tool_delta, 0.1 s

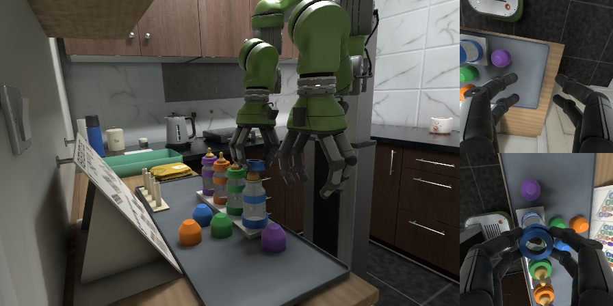R 51 175 643, -8 99 -11, -92 -12 -38, 36, tips 19 -26 145, 18 26 146, -18 26 146, -18 -27 146. L 140 162 449, 0 100 0, 59 0 -81, 55, tips 18 35 147, 18 -36 147, -18 -35 146, -18 35 146. Base. Camera 354, -1 22 98, 100 5 0

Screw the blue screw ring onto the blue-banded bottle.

R497496516490506500485t499520493i500470488m500471489r500531488 L500500499500500500501t500500500i500500500m500499500r500501500 B500500500
